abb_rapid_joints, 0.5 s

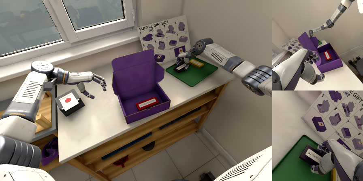R joints 47 35 -26 57 50 -60 -12, 709 -398 881, -1 0 -100, 99 17 -1, 49, tips 16 12 124, 21 76 126, 4 76 125, -12 76 121, -27 72 109. L joints 77 38 -72 54 132 -88 -72, 606 203 1031, -22 -30 -93, -4 95 -30, 50, tips 16 -14 124, 21 -79 125, 4 -79 125, -12 -80 122, -28 -82 109. Torso joints 736. Base. Camera 157 179 1440, 65 -24 -72, -43 -90 -9
T_ROB_R: MoveAbsJ [47.3,35.3,-26.5,57.2,50.1,-60.0,-11.7], vmax, fine, tool0;
T_ROB_R: g_MoveTo 49.4;
T_ROB_R: Set_thumb [15.7,11.8,124.2];
T_ROB_R: Set_index [20.8,76.1,125.5];
T_ROB_R: Set_middle [4.0,76.4,125.1];
T_ROB_R: Set_ring [-12.3,76.2,121.4];
T_ROB_R: Set_little [-27.4,72.1,109.2];
T_ROB_L: MoveAbsJ [76.5,38.0,-72.4,53.7,131.9,-87.8,-71.5], vmax, fine, tool0;
T_ROB_L: g_MoveTo 50.2;
T_ROB_L: Set_thumb [15.5,-14.2,124.0];
T_ROB_L: Set_index [21.4,-79.3,125.2];
T_ROB_L: Set_middle [4.3,-79.4,125.2];
T_ROB_L: Set_ring [-12.5,-80.0,121.6];
T_ROB_L: Set_little [-27.6,-82.0,109.4];
Set_torso [735.6];
Set_base [0.0,0.0,0.0];

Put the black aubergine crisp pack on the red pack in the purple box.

T_ROB_R: MoveAbsJ [40.9,42.9,-25.2,85.4,46.2,-72.7,8.9], vmax, fine, tool0;
T_ROB_R: g_MoveTo 35.0;
T_ROB_R: Set_thumb [15.0,27.2,122.3];
T_ROB_R: Set_index [20.3,67.0,124.3];
T_ROB_R: Set_middle [4.6,72.3,124.2];
T_ROB_R: Set_ring [-12.8,74.5,121.7];
T_ROB_R: Set_little [-27.4,72.0,109.2];
T_ROB_L: MoveAbsJ [76.6,38.0,-72.4,53.7,131.9,-87.8,-71.4], vmax, fine, tool0;
T_ROB_L: Set_thumb [15.6,-13.8,124.2];
T_ROB_L: Set_index [21.4,-79.8,125.2];
T_ROB_L: Set_middle [4.3,-79.3,125.2];
T_ROB_L: Set_ring [-12.5,-80.3,121.7];
T_ROB_L: Set_little [-27.1,-82.4,108.8];
Set_base [0.0,-0.1,0.0];
